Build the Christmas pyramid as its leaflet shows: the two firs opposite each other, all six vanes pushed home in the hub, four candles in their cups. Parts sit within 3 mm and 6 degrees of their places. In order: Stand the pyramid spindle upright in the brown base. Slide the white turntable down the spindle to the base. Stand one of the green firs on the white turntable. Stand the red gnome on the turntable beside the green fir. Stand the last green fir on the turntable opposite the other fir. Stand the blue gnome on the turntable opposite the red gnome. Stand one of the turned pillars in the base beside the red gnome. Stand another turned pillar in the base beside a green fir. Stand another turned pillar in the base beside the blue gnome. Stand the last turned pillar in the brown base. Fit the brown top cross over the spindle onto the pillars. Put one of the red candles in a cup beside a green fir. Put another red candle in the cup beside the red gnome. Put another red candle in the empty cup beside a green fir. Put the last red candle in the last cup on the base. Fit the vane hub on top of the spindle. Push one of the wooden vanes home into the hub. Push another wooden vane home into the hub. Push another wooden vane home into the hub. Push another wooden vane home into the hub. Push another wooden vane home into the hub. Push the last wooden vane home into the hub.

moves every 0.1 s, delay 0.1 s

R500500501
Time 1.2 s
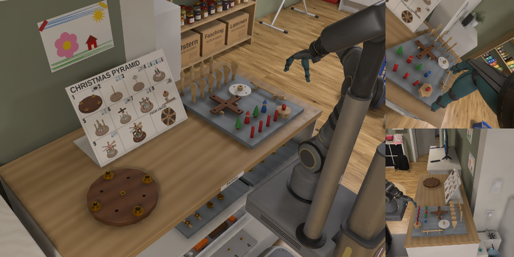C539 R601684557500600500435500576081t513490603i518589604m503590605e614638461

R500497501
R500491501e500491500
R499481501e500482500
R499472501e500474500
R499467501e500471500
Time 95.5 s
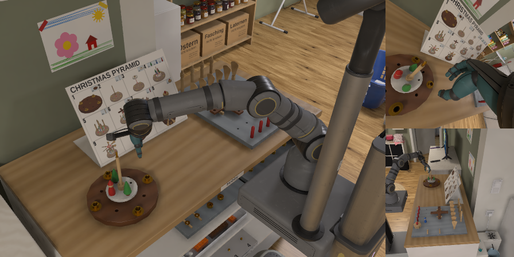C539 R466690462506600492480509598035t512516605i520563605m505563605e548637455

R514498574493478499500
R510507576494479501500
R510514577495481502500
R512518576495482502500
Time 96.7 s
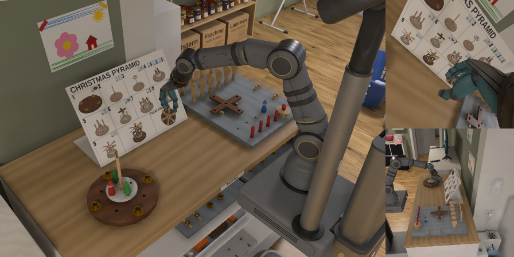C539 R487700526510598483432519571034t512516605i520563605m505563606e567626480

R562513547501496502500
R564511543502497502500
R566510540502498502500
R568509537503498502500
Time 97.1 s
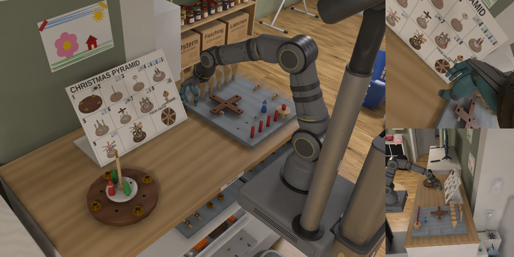C539 R505704541508598485429516568034t512516605i520563605m505563606e575624483

R569509535
R570508534503499501500
R571509532503500501500
R571509531503500502500
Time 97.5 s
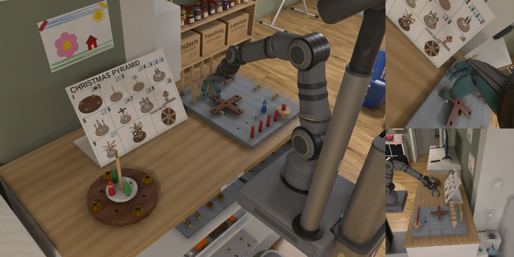C539 R526707552506599487427513567034t512516605i520563605m505563606e582622484

R572509529504501502500
R572509529504501502500
R572510527504501501500
R572512526504502501500
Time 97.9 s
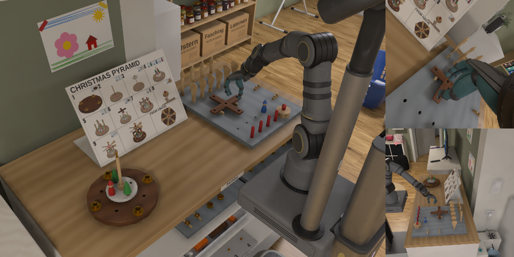C539 R548710561503600491427509568034t512516605i520563605m505563606e588622485

R569514524505502501500
R563516521505502502500
R552517517505503502500
R538518512505503501500
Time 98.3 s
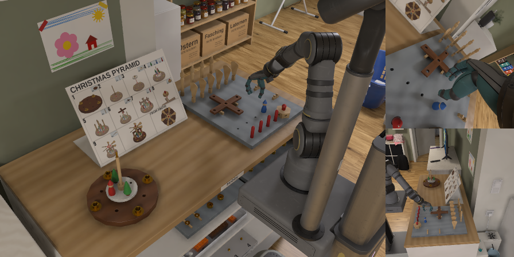C539 R569714569501600495429504570034t512516605i520563605m505563606e593623489

R524516507
hold
R505505502
hold
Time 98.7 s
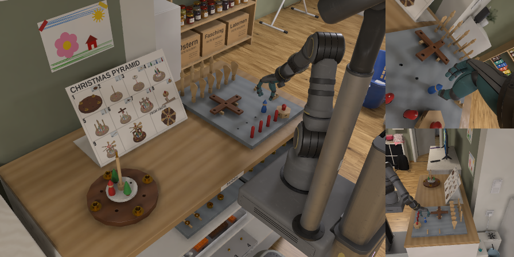C539 R579719572500600499430501572034t512516605i520563605m505563606e596625493

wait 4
R499500500
R498501500
hold
hold
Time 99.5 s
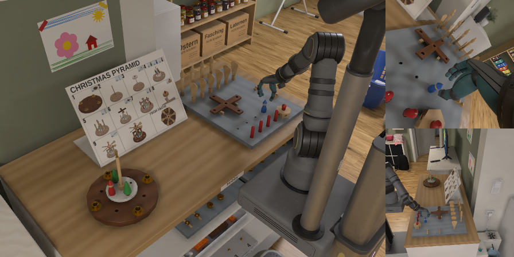C539 R579720572501600500430501572034t512516605i520563605m505563606e597625493

hold
R500509500
R500519500
R500530500
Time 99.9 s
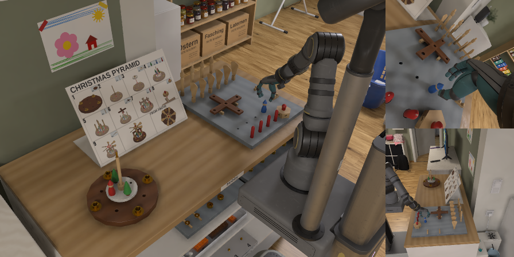C539 R579721572501600500430501572034t512516605i520563605m505563606e597625494

R500535500
R500535500
R500530500
R500520500
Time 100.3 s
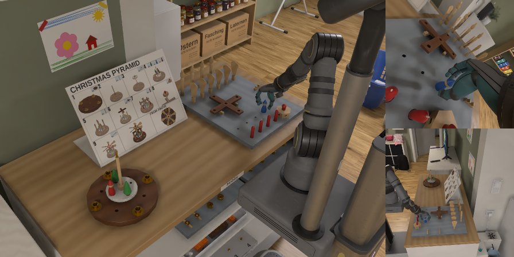C539 R579731572500600500430501572034t512516605i520563605m505563606e599629499

hold
hold
Rt500503500i500498500m500497500
R500500500t500505500i500495500m500494500
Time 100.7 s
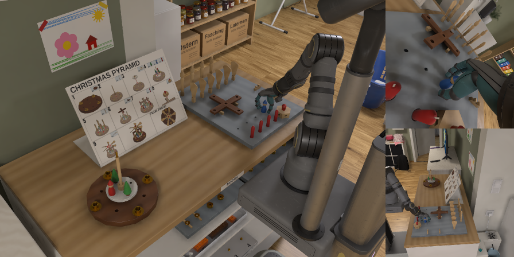C539 R579735572501600500430501572034t512516605i520563605m505563606e600631502

Rt500505500
Rt500505500i500495500m500494500
Rt500505500i500495500m500494500
Rt500505500m500494500
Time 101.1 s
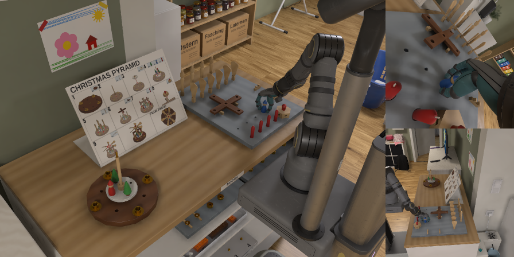C539 R579735572501600500430501572022t513521605i520557605m505556606e600631502

Rt500504500i500495500m500494500
Rt500499500i500495500m500499499
Rt500502499i500499500m500498499
Rt501507498i500499499m500497498
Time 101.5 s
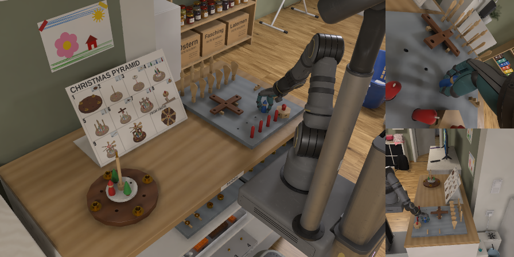C539 R579735572501600500430501572018t513522605i520553606m506552606e600631502

Rt501512497i499498499m500495498
Rt501510498
R500498500
R499491500t500508498i499496499
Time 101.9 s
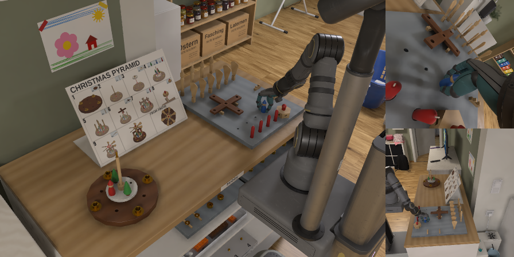C539 R579735572501600500430501572016t513525604i520554605m506552605e600631502

R499483500
R500483500
hold
hold
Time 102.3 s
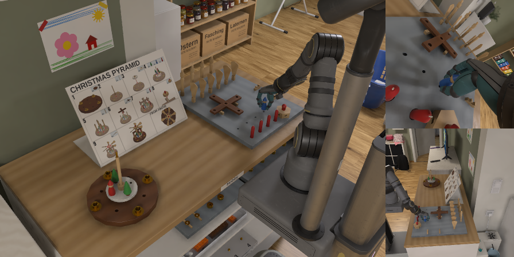C539 R579731572501600500430501572016t513525605i520554605m506552605e599629500

hold
hold
hold
R495490499
R489479497498500500500
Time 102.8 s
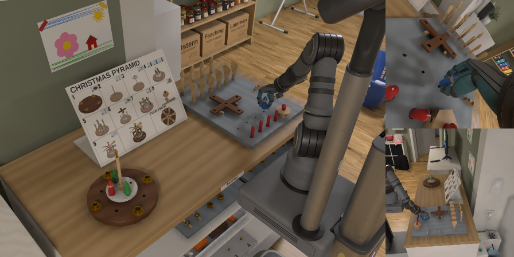C539 R579730572501600500430501572016t513525605i520554605m506552605e599629499

R474470490497499500500
R459467484495499499500
R445471477495498499500
R437475472494498499500t500509498
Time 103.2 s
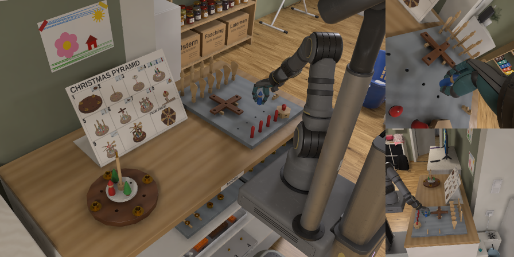C539 R571722568501600497430503571016t513525604i520554605m506552605e595625494

R434481469495498500500t500510497i500495498m499494498
R432485466495498500500t500511497
R432489464495498500500
R432492462495497499500
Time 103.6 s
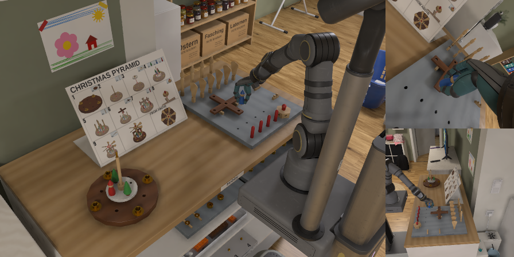C539 R551716559502600491428507569015t513525604i520554605m505552605e589622486

R433493460495497499500
R434494459496497500500
R435495457496497500500
R437496455496497500500
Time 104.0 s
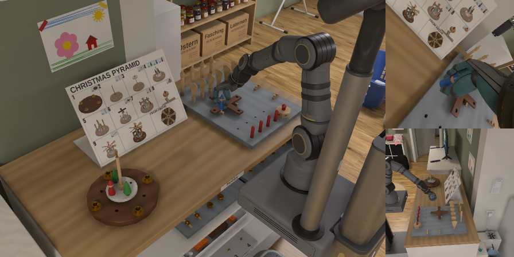C539 R530714546503599487426511567015t513525604i520553605m505552605e585621482

R438496454496497500500
R439496453497497500500
R439496451497497500500
R440497449
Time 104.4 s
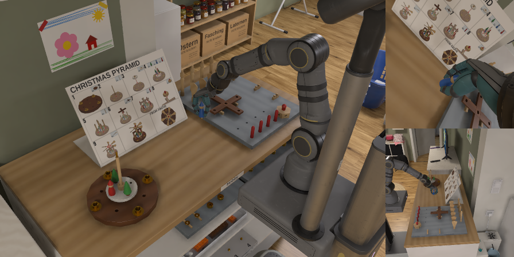C539 R511712532504598483424514564015t513525604i520553605m505552605e580622480

R442497448498498500500
R443497447
R445496445499499501500
R446496444
